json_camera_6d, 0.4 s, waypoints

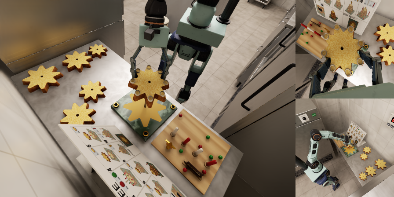R 5 -87 553, -9 83 55, -99 -3 -11, 106. Base. Camera 608, 11 -55 -82
{"arm": {"position": [0.005, -0.087, 0.553], "rotation": [0.072, 0.555, -0.829, -0.994, -0.033, -0.108], "gripper": 0.106}, "base": [0.000, 0.000, 0.000]}

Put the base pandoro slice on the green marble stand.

{"arm": {"position": [-0.007, -0.032, 0.634], "rotation": [0.072, 0.556, -0.828, -0.994, -0.032, -0.108], "gripper": 0.105}, "base": [0.000, 0.000, 0.000]}
